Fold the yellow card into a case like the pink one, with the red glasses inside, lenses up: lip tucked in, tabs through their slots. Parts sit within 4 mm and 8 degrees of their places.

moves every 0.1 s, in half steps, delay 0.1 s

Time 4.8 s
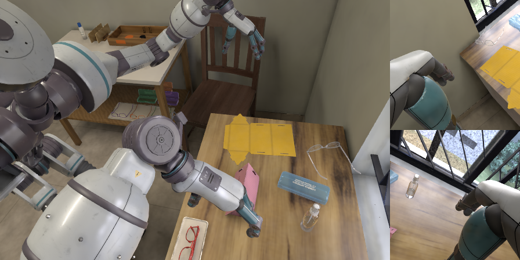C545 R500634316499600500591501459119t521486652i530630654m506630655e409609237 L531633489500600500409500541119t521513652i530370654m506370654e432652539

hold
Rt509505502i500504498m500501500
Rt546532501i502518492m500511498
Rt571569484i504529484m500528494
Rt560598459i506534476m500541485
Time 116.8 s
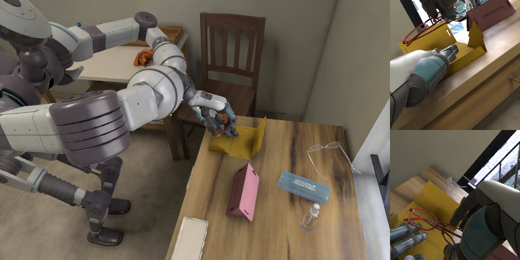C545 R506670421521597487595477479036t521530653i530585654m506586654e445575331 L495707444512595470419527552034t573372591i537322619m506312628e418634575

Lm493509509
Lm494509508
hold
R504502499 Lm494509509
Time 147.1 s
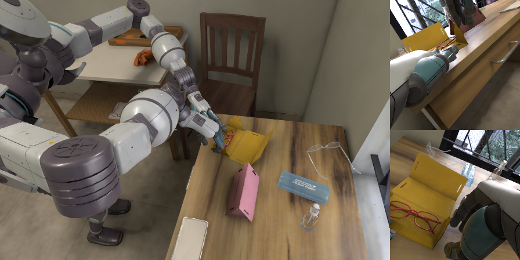C545 R495682409510599507586495449030t521533653i530583654m506584654e440588315 L486708457505594466435529570035t573372591i537322619m506310625e411620582

hold
R504504502 Lm496528523
hold
L495524504
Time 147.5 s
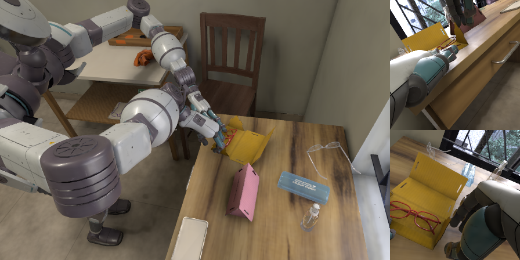C545 R495683409510599507586495449030t521533653i530583654m506584654e440588315 L487708457505594466435529570035t573372591i537322619m506311626e411620582

Lm496527523
hold
hold
R504502505
L495524504
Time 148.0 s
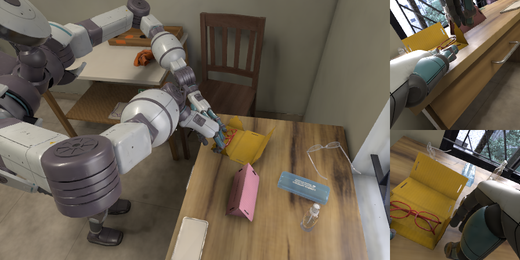C545 R495683409510599507586495449030t521533653i530583654m506584654e440588315 L487708457505594467435528570035t573372591i537322619m506311626e411620582

Lm496526522
hold
hold
R500498497
R499494496
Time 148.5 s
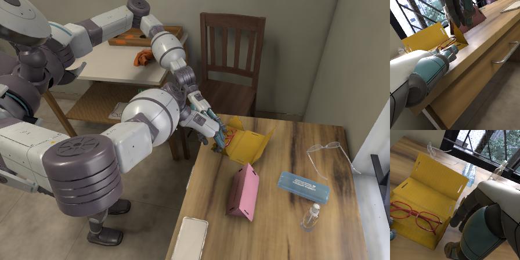C545 R495683409510599507586495449030t521533653i530583654m506584654e441588315 L487708457505594467435528570035t573372591i537322619m506311626e411620582

R498482494498500501500
R498474494e490476490
R498470497e491476494
R499474498e491480492
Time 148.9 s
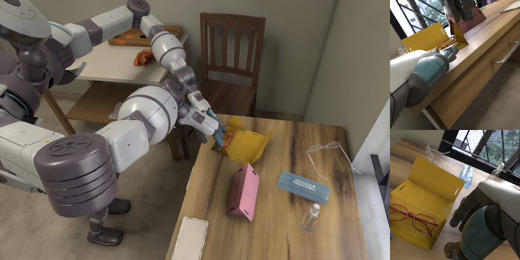C545 R495678408510599506586495449030t521533653i530583654m506584654e439586314 L487708457505594467435528570035t573372591i537322619m506311626e411620582

R502484499
hold
L494524502
Lm496525522
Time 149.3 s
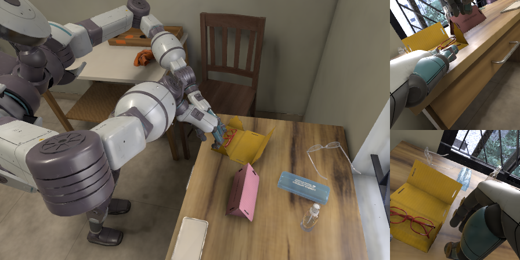C545 R494675408510599506586495449030t521533653i530583654m506584654e438583313 L487708457505594467435528570035t573372591i537322619m506311626e411620582

hold
R504502505
R512498519
R524496537498498504500 Lm496525521
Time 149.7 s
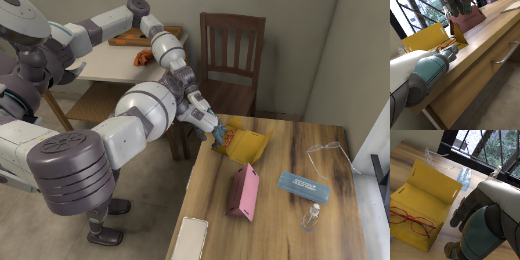C545 R494675408510599506586495449030t521533653i530583654m506584654e438583313 L486708457505594467434528570035t573372591i537322619m506310626e411620582

R540496562495498506500e538494572 Lm497525521
R554498584492500506500e549494601
R561500599490500507500e552494617
R561502602492500509500e548504622
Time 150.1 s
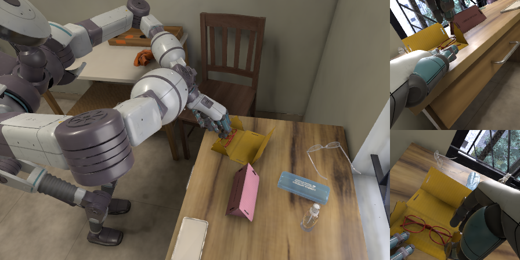C545 R503674422505600502586496449030t521533653i530584654m506584654e445583326 L486708457505594467434528570035t573372591i537322619m506311626e411620583

R561502599492500509500e541510620
R560500598490500507500e534510620
R560502598490500507500e528514622
R557506595490500507500e522520617 L495524504
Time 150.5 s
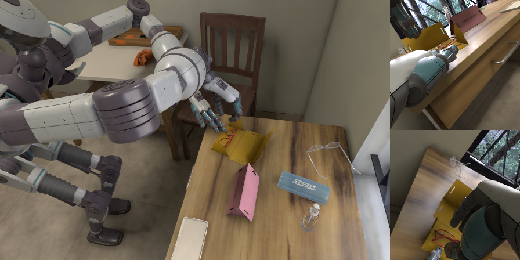C545 R514674442498600495586499449030t521533653i530584654m506584654e454584351 L487708457505594467434528570035t573372591i537322619m506311626e411620582

R545518572494500505500e515524589
R530530545497500502500e509524561 Lm496525521
R514542515
R503538498
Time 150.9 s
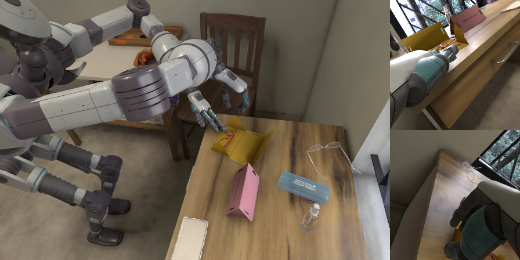C545 R522678455494599491586501449030t521533653i530584654m506584654e458589371 L487708458504594467435528570035t573372591i537322619m507311626e411620582

R496524488
R492512486
R495504486
R497502490
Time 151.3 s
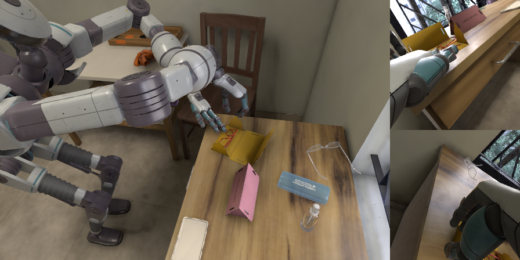C545 R521682454494599491586500449030t521533653i530584654m506584654e458591370 L487708457504594467434528570035t573372591i537322619m507311626e411620583

Lm496524520
hold
hold
R504500505
R506492508
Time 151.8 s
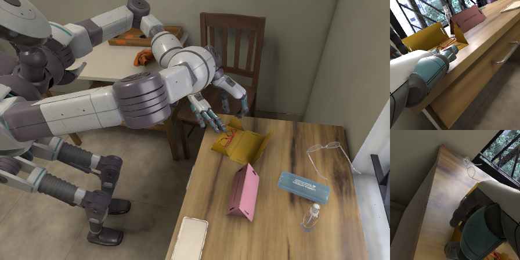C545 R520682452495599491586500449030t521533653i530584654m506584654e458591369 L487708457504594467434528570035t573372591i537322619m507311626e411620582

R506476508
R504460499e496472495
R503456475504500502500e490468464 Lm495524521
R504464449510500503500e489476433
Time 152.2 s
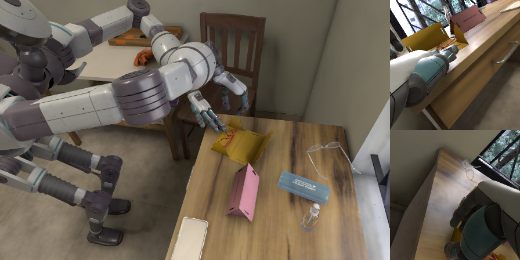C545 R521679453495599491586500449030t521533653i530584654m506584654e457589369 L487708457504594467435528570035t573372591i537322619m507311626e411620582

R503476425512500503500e485488405
R504480416515500503500e481492396
R501486426512500503500e481498409
R501490446511500501500e482496431
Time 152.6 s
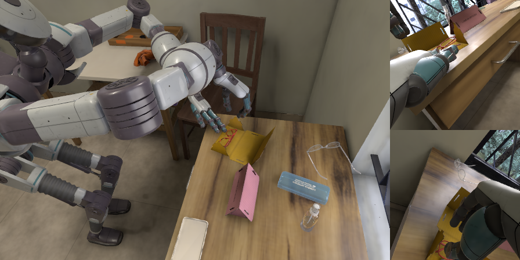C545 R521671440493600499586505449030t521533653i530584654m506584654e454585352 L486708457504594467435528570035t573372591i537322619m506310625e411620582

R501496472e489496463
R504500489e496502485
R503506500500500503500e501504502
Lm496524521
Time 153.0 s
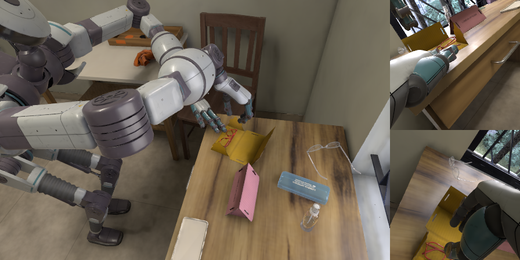C545 R521669433493600504586508450031t521533653i530584654m506584654e452585343 L486708457504594467435528570035t573372591i537322619m506310626e411619582

hold
R503502498t500501500m500498500
R516500485502500503500t500504500i500496500m500495500 L497522502
R536498468504500509500m500495500
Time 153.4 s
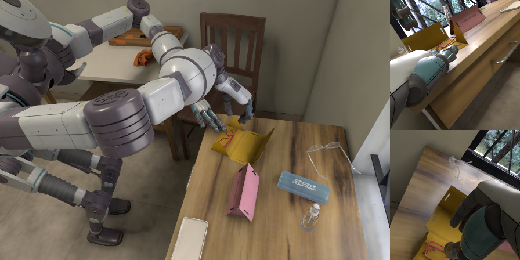C545 R521669433492600504586509450030t521533653i530584654m506584654e452585343 L486708457504594467435528570035t573372591i537322619m506310626e411620583

R557496443509502516500t500504500i500496500
R575494427512502519500t500501500i501500500m500499500e494522466 Lm497523521
R582492420513500520500t500504499i500498499m500498499e496520475
R582494420513500520500t500501500i500499500m500499500e499522486
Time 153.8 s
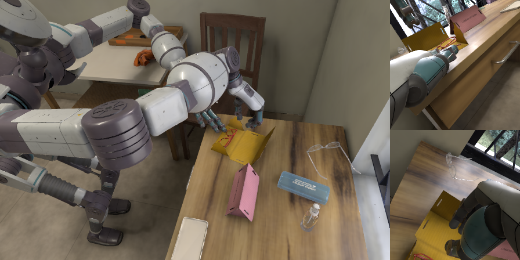C545 R531668423483598510584520450021t522537653i530579654m506578654e451588337 L487708457504594467435528570035t573372591i537322619m506311626e411620582

R578508428512500519500t500501500
R572524440509500516500t500504499i500498500m500499500 Lm496522520
R554542459506500511500t500499500i500500501m500501500 Lm496522519
R533548477504500505500 Lm496521519
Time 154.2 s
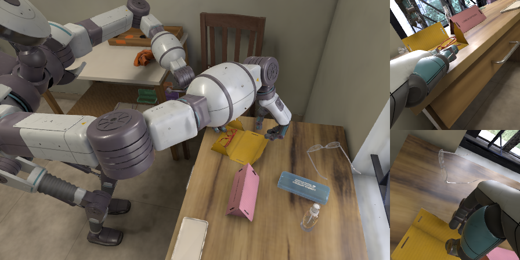C545 R546668408469593518580536452018t522539652i530578654m506577654e452595337 L486708458504594467434528570035t573372591i537322619m507310626e411620582

R509550496501500502500
R495546506t500499501e503518500 Lm496522519
R490538510e502510499
R492528506e499506496
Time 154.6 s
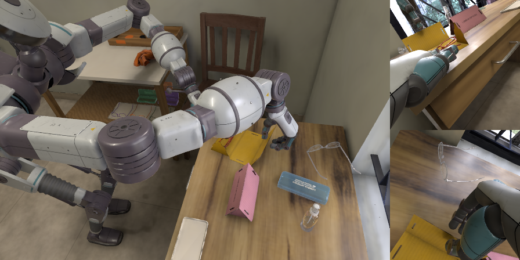C545 R549678405466592520579539453020t522538653i530579655m506578654e453601339 L487708458504594467434528570035t573372591i537322619m507310626e411620582

R497516502 Lm495522519
hold
hold
Rt500502500i500496499m500499500
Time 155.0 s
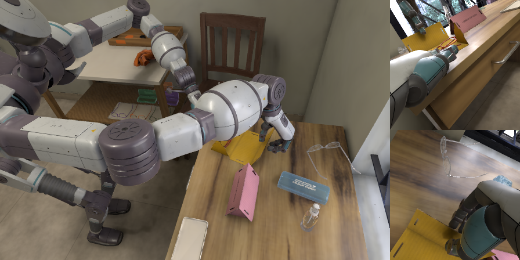C545 R547681406466592519579539453020t521538653i530579655m506578654e453602338 L487708457504594467434528570035t573372591i537322619m506311626e411619582

Rt500505500i500493499m500495500
Rt500505500i500494500
Rt500505500i500496500m500495500
Rt500505500i500495500m500495500
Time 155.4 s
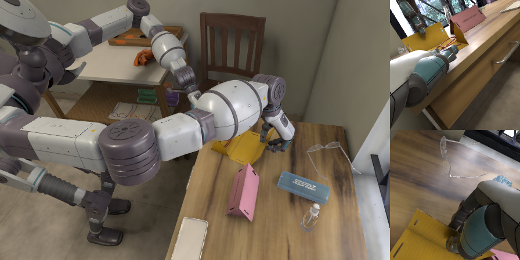C545 R548681406466592519579539453010t522542653i530572655m506574654e453602338 L487708457504594467435528570035t573372591i537322619m506311626e411619582

Rt500505500i500495500m500495500
Rt500505500i500495500m500495500
Rt500505500i500496500m500495500
Rt500502499i500498499m500500499 Lm495521519
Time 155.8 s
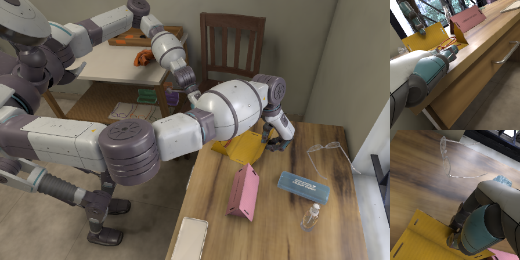C545 R548681406466592519579539453000t522548654i530567655m506568655e453602338 L487708457504594467435528570035t573372591i537322619m506311626e411619582

Rt500505498i500496498m500500499
Rt500509496i500495497m500499498
Ri500494498m500498499
Rt501508497
hold
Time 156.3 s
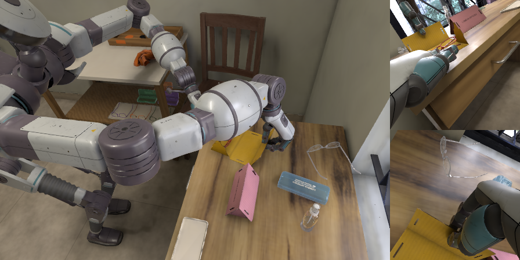C545 R548681406466592519579539453000t522549653i530567655m506568654e453602338 L486708458504594467435528570035t573372591i537322619m506310626e411619582

hold
R498496504498500497500 Lm495522519
R493490508494500489500
R487480510489500483500
R481476512487500480500
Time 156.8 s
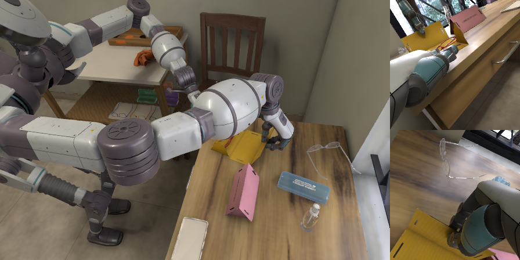C545 R547680407470594518580535452000t522549653i530566655m506568654e453601337 L487708457504594467435528570035t573372591i537322619m506311626e411619582

R478472517485500474500
R475474517484500472500e490454490
R473474518484500472500e492450496
R472476519482500473500
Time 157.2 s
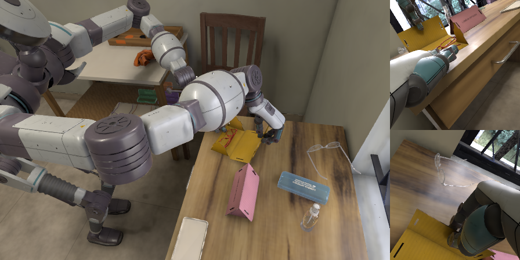C545 R543675409487599508585515449000t522549653i530566655m506568654e451593334 L487708457504594467435528570035t573372591i537322619m506311626e411619582

R469478522482500473500
R469480522482500473500
R472484519483500475500
R478490517487500480500
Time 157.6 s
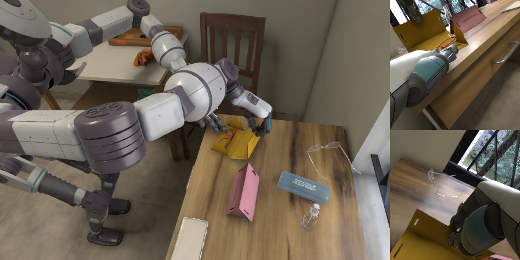C545 R537669412508600496585491449000t522549653i530566655m506568654e449585335 L487708457504594467435528570035t573372591i537322619m506311626e411620582

R487496510491500489500
Lm496521519
hold
hold
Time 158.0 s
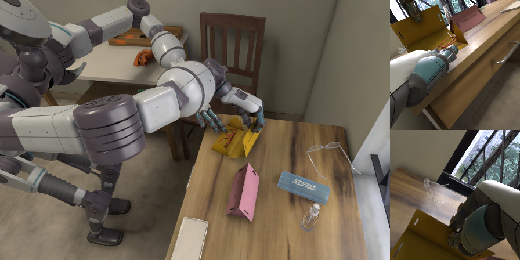C545 R534667414518598489584479450000t522549653i530566655m506568654e450583337 L487708457504594467435528570035t573372591i537322619m506311626e411620582

R493498508495500494500
R481494515489500483500e503484520
R470492520486498475500e503478528
R465494524483498475500e507484535
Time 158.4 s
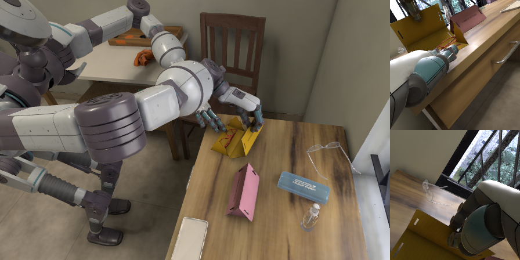C545 R533666415523596486583473451000t522549653i530566655m506568654e450581339 L486708457504594467434528570035t573372591i537322619m506310625e411620583

R464498522483500475500e509488541
R467498523485502477500e510492543 Lm496521520
R467498523486500478500e510492546
R465502524486500478500
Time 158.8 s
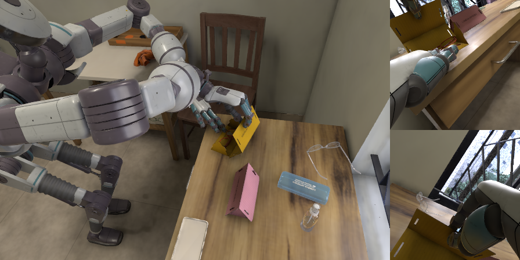C545 R527665419539589477577455455000t522549653i530566655m506567654e451578346 L486708458504594467434528570035t573372591i537322619m506310625e411620582

R469506522487500480500 Lm495520519
R470508520488500481500 Lm495520518
R475508517488502484500 Lm495519518
R477510515490502487500e508506544
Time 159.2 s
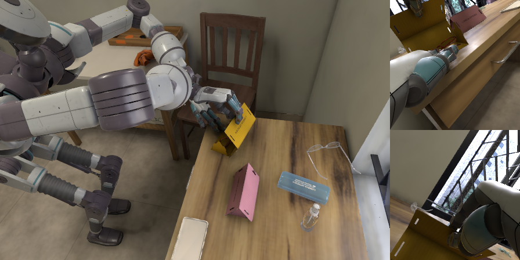C545 R519664423553579469568438460000t522549653i530566655m506567654e453579354 L486708458504594467434528570035t573372591i537322619m506310626e411619582

R487508510494500492500 Lm495520518
Lm495519518
hold
R503502500 Lm495520518
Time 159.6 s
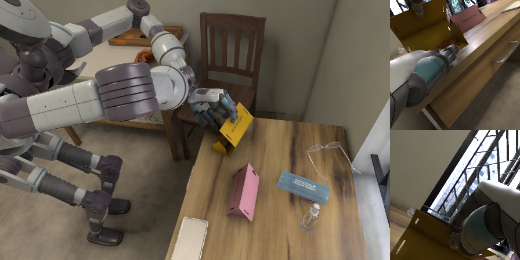C545 R516665425559573465563432463000t522549653i530566655m506567654e454579360 L486708458504594467435528570035t573372591i537322619m506310625e411620583

hold
hold
Lm495521518
Rt501508498i499493497m500497499
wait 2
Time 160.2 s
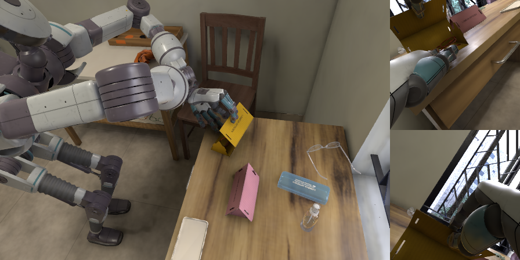C545 R516665425559573465563432463000t522548653i530566654m506567654e454579360 L486708457504594467434528570035t573372591i537322619m506310625e411620582

hold
hold
hold
hold
Lm496521519
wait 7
Lm495521520
hold
R504502499 Lm495522520
R514500495503500508500 Lm495521519
R521498489507500512500
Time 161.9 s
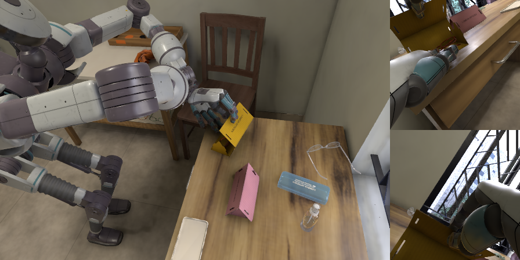C545 R516665425558573465563432463000t522548653i530566654m506567654e454579360 L486708458504594467435528570035t573372591i537322619m506310626e411620583

R529496482511500517500
R534498482514500522500
R535498480515500526500e487490450
R534500482516500528500t501506498i500496498m500499499
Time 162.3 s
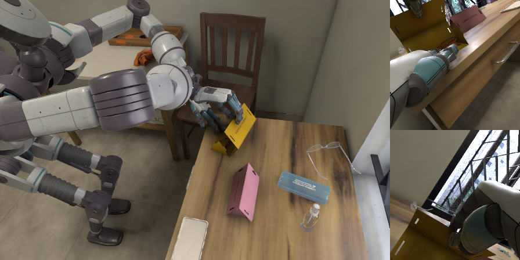C545 R521664422549582470570442458000t522548653i530566654m506567654e453579352 L486708458504594467435528570035t573372591i537322619m506310626e411620583

R526498485517500525500t500502500i500499500m500499500
R518502491515500523500t500499500i500501500m500501500
R515502493513498520500
R515504493513498520500t500501500i500499500m500499500 Lm496521518
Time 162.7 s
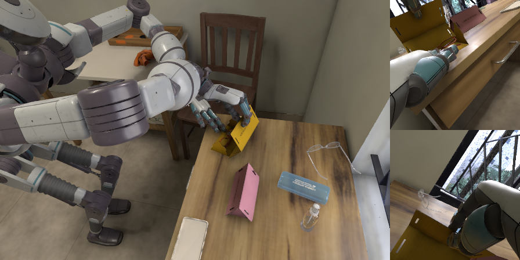C545 R525664420533592480579461453000t522547654i530567655m505568654e451579344 L486708458504594467435528570035t573372591i537322619m506310626e411619582

R515504493513500520500t500501500i500499500m500499500e492502473
R514504492513500520500t500499500i500501500m500501500e493502478
R515504493511500521500t500495499i500505499m500506499
R517506492511500521500t500499499i500502499m500502499
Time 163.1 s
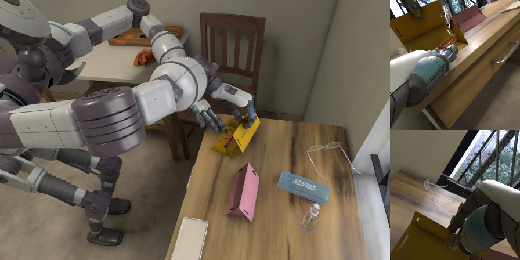C545 R527665418520597488584477450001t521546654i530568655m505568654e449580338 L487708457504594467434528570035t573372591i537322619m506311626e411619582

R518504491513500520500t500498500i500504500m500503500
R517506489513500520500t500498500m500503501
R516506491513500520500t500494500i500506501m500507501 Lm495521519
R515506493513500520500t500498500i500502500m500502501
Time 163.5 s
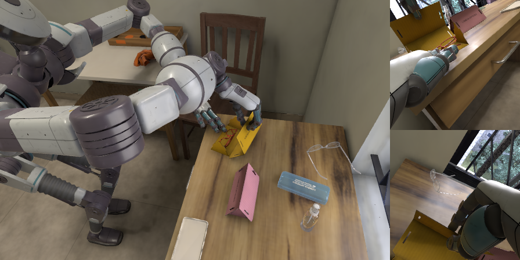C545 R530666417505600497586494449008t521543653i530572654m505572654e449583335 L487708458504594467435528570035t573372591i537322619m506310625e411619582

R517506492513500520500t500496500i500504500m500504500e501510494
R517506492513500520500t500494500i500506500m500506500
R511502494508500514500t500490500i500510500m500509500
R506504498t500489500i500511500m500510500
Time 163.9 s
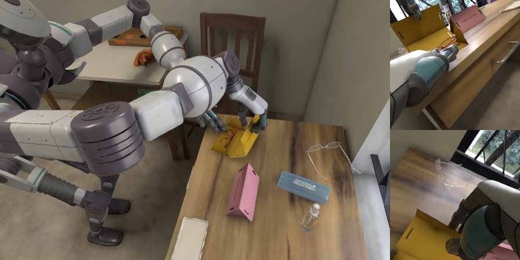C545 R532666416490599506585512449020t521538653i530578654m505579654e449585333 L486708458504594467434528570035t573372591i537322619m506310625e411619582

Rt500492500i500508500m500508500
hold
hold
R502504499504500505500i500501500
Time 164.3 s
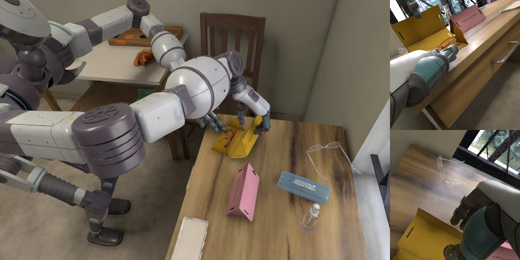C545 R532667416487599507585515449041t521527653i530589654m505589654e449586333 L486708458504594467434528570035t573372591i537322619m506310625e411619582

R502508499504500509500t500498500i500501500m500501500
R505514496507500512500t500495500i500505500m500504500
R508520497508500514500t500498500i500502500m500502500
R509524496507500512500t500496500i500504500m500504500 Lm496522520
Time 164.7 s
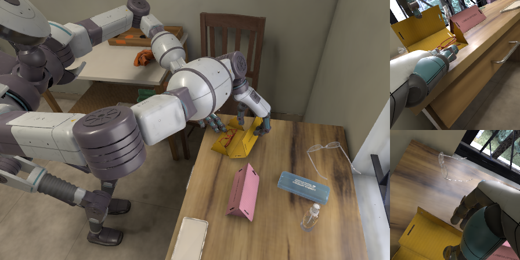C545 R532668415482598510584520450046t521525653i530591654m505591654e449588332 L486708458504594467434528570035t573372591i537322619m506310625e411619582

R509524498507500512500t500498500i500501500m500502500
R507526500506500511500t501495500i500504500m500505500
R504528499506500508500t501498500i500501500m500501500
R503530498506500508500t500496500i500504500m500503500
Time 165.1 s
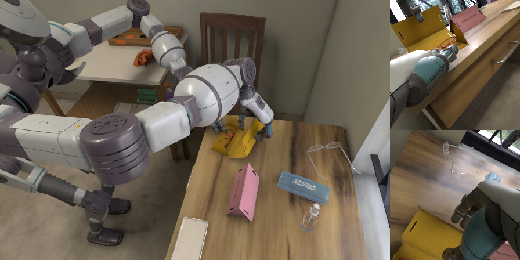C545 R533672415474595515582530451053t521521653i530595654m505595654e450593333 L486708458504594467434528570035t573372591i537322619m506310625e411619582

R503530498504500509500t500499500i500502500m500501500
R503526500504500509500t500496500i500505500m500504500e505514506
R500526503504500509500t500499500i500501500m501501500e504512505
R497524502506500508500t500496500i500504500m501504500
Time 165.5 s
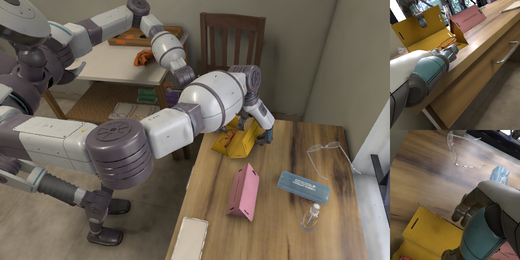C545 R533677415468593519580537453060t521518653i530598654m505598654e451597333 L486708458504594467434528570035t573372591i537322619m506310626e411619582

R495524504506500508500t500498500i500501500m500501500
R492518506506500511500t500495500i500504500m500504500 L496522501m495522520
R487516510507500512500t500498500i500501500m500501500
R482508516507500512500t500496500i500502500m500503500
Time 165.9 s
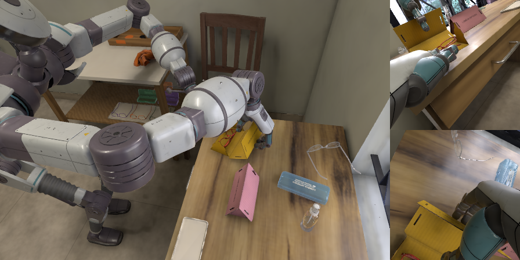C545 R532681415463590522577543454069t521515653i530604654m506604654e451600333 L486708458505594467434528570035t573372591i537322619m506311626e411620583

R479502516506500511500
R479494519t500495500i500501500m500502500 L500524497m496519517
R477490520i500497501m500498500 Lm496518516
R474490522501498502500t500494500i500498501m501500501 Lm496517515
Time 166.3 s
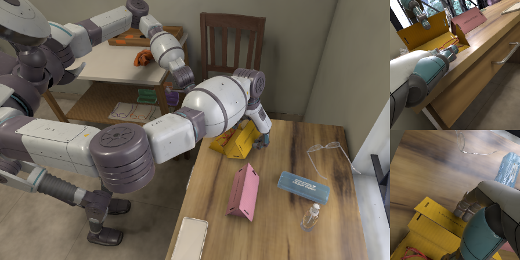C545 R528679417459588524575548454081t521510653i529613654m505612654e451600333 L486707458506594466434530569034t573372591i537322619m506313629e410620583

R471492522500498500500t500497500i501495501m501497501e495484494 L500524497
R470496523499498498500t500495500i501497501m501499501e496484495 Lm496516514
R467498526499498498500m501497501e498486497
R465502527498498497500t500494500i501499502m501500501 Lm496515513e531484481
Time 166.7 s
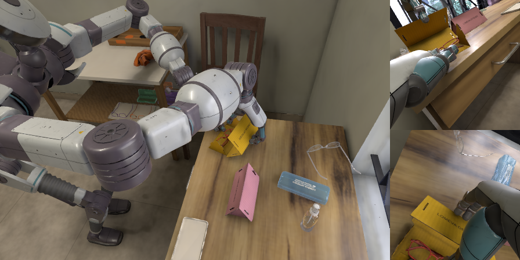C545 R525675419463590522577544454091t521505653i529616654m505616654e450596331 L486707458506594466434529569033t573372591i537322619m506313629e410620583

R462504526496498495500t500497500i501495502m501497501 L502522496m496514513
R461510528496500495500t500495500i501497501m501499501 Lm496514512
R464516525498500497500t500493500i501500501m501502501 Lm496512511
R465520524498498497500t500491500i501501501m501506501
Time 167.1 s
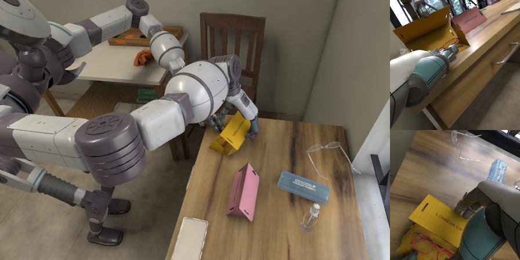C545 R520672422470594518580535452099t521500653i530620655m506620654e449590331 L486707458505594466434529570033t573372591i537322619m506313629e410620583

R467524523498498497500t500490499i501506499m501509501
R467524523498498497500t501493499i501504499m501506501 Lm496512512
R468526524499498498500i500499500m500503501 Lm496512511
R471526522499498498500i500496501m501495502 Lm496511511
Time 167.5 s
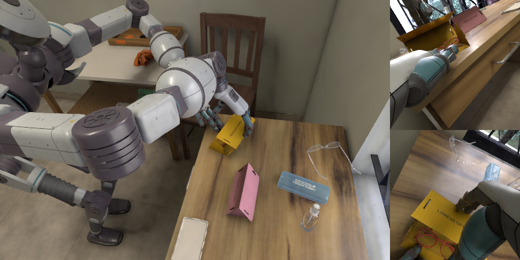C545 R514671426479597513583525450119t521488652i531630653m506635653e449588332 L486707458505594466434529570034t573372591i537322619m506312628e410620583

R473524518500498500500i500493502m501489504 L502522496
R477522515501500504500i500493502m501484504 L502524496
R478524514502500506500i499492502m501480505e503502508 Lm495511511
R480526513502500506500i499493502m501477505
